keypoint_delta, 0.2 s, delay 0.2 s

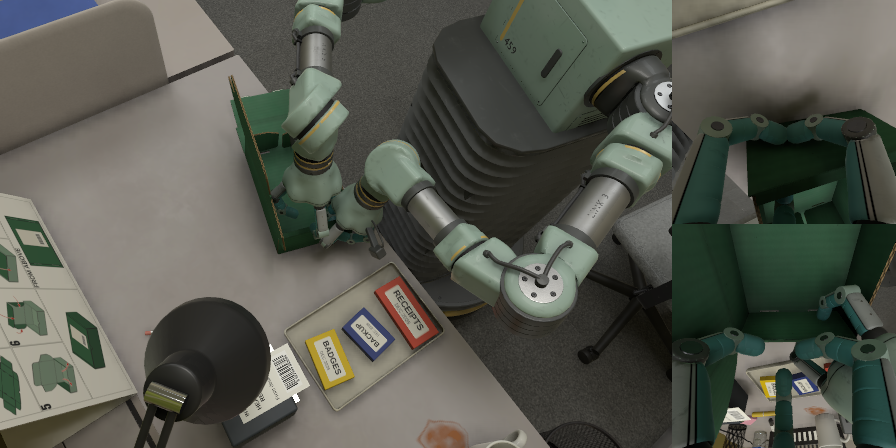R 60 810 403, 6 98 -17, 98 -9 -19, 33, tips 0 -29 133, 18 10 133, -20 11 133. L 114 892 410, -26 96 -8, -63 -24 -74, 7, tips 0 11 128, 7 -1 127, -15 -8 129. Base. Camera 1660, 12 89 44, 99 -13 0

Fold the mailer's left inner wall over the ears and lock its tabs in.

R502517494515498498484501504t500508500i492495500m506497500 L501502500504501504496498494t500493495i490503491m516509489 B500500500
